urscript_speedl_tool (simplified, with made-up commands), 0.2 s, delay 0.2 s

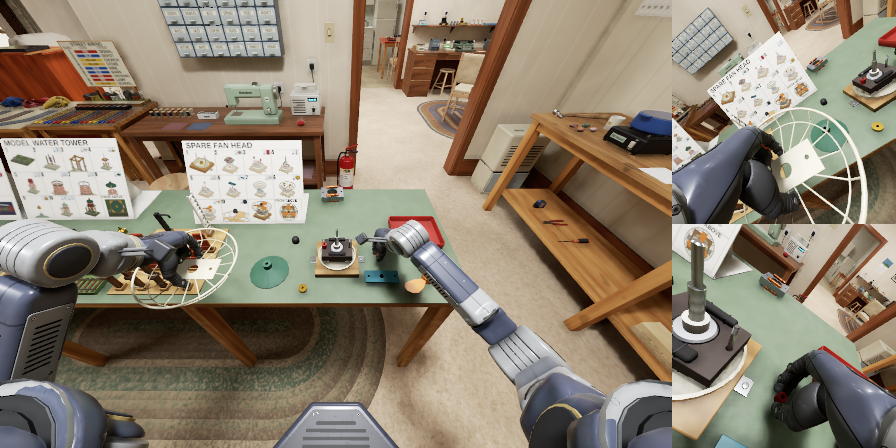R 135 591 453, -7 100 0, 0 0 100, 13, tips 15 31 125, 24 57 125, 6 61 126, -10 43 56, -22 42 51. L -316 415 277, 6 100 0, 0 0 -100, 33, tips 15 -14 124, 16 -79 125, 6 -45 63, -10 -42 56, -22 -42 51. Base. Head 0 45. Camera 609, 0 70 71, 100 1 0

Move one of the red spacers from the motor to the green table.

right: speedl(in_tool([0.013, -0.001, -0.160, 0.02, 0.01, -0.34]), a=5)
right: rq_move(189)
right: set_thumb([0.000, 0.000, 0.000])
right: set_index([0.000, 0.000, 0.000])
right: set_middle([0.005, -0.004, 0.000])
right: set_ring([0.000, 0.001, 0.007])
right: set_little([0.004, -0.010, 0.021])
left: speedl(in_tool([0.000, 0.000, 0.000, 0.00, 0.00, 0.00]), a=5)
left: rq_move(207)
left: set_thumb([0.000, 0.000, 0.000])
left: set_index([0.000, 0.000, 0.000])
left: set_middle([0.000, 0.000, 0.000])
left: set_ring([0.000, 0.000, 0.000])
left: set_little([0.000, 0.000, 0.000])
set_base([0.000, 0.000, 0.00])
set_head([0.00, 0.00])
